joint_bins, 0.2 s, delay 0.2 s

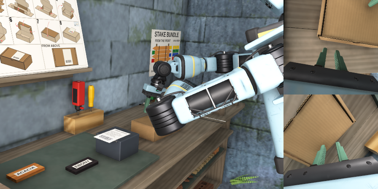R joints 100 5 -89 56 81 -71 -94, 619 4 92, 14 18 -97, 56 80 23, 32. L joints 76 31 -78 115 38 -87 73, 463 82 57, 41 -8 -91, -12 -99 3, 24. Torso joints 456. Base. Camera -93 1075 466, 56 -79 -23, -81 -59 6

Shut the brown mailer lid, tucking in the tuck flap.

123 104 133 75 136 124 58 74 129 107 126 108 128 117 132 57 128 128 128 128
